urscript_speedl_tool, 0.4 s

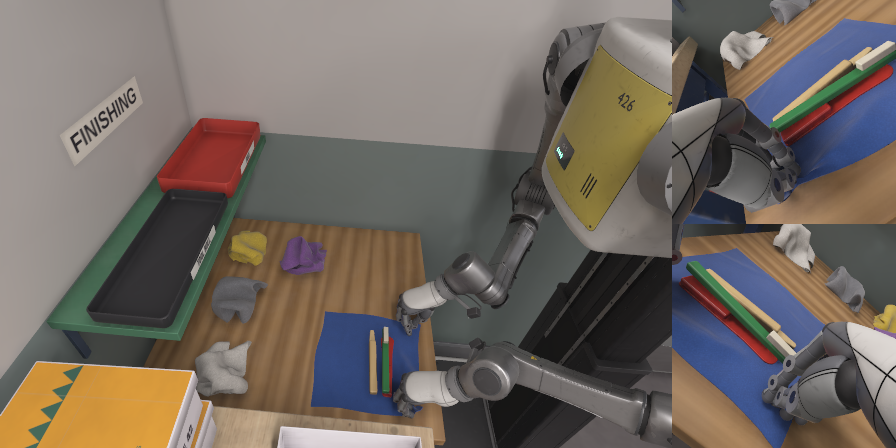R 232 867 576, -1 100 0, -100 -1 -2, 0, tips 20 56 132, 30 54 135, 6 48 133, -11 51 132. L 210 869 381, -2 100 1, 99 2 -14, 0, tips 19 -53 130, 26 -60 135, 6 -58 135, -12 -55 132. Base. Camera 885, 3 66 75, 100 -4 0

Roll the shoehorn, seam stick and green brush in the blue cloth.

speedl(in_tool([0.001, -0.002, -0.003, -0.03, 0.00, 0.00]), a=5) # right
rq_move(192) # right
set_thumb([-0.018, -0.130, 0.032]) # right
set_index([0.009, 0.080, 0.017]) # right
set_middle([0.003, 0.069, 0.010]) # right
set_ring([0.000, 0.056, 0.000]) # right
speedl(in_tool([0.000, 0.000, 0.000, 0.00, 0.00, 0.00]), a=5) # left
rq_move(255) # left
set_thumb([0.000, 0.000, 0.000]) # left
set_index([-0.001, 0.003, -0.002]) # left
set_middle([0.000, 0.000, 0.000]) # left
set_ring([0.000, 0.000, 0.000]) # left
set_base([0.000, 0.000, 0.000])
